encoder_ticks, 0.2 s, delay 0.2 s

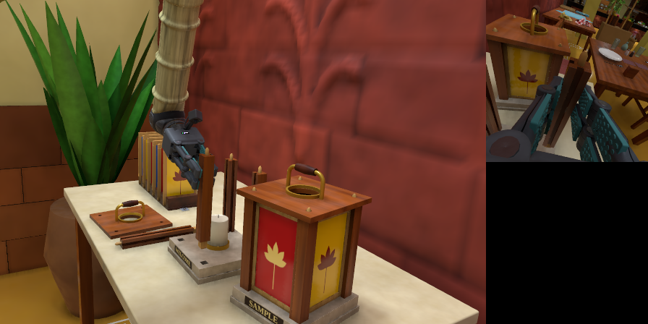R joints 122 -4 33 111 -70 -97 -5, 597 -137 988, -1 -93 -38, -100 1 0, 23. Torso joints 688. Base. Camera 223 -915 1233, 50 83 -24, 86 -51 5
3439,2002,2425,3311,1251,945,1993,23,688,0,0,2048

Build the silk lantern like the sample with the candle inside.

3441,1980,2403,3308,1258,950,1992,0,689,0,0,2048
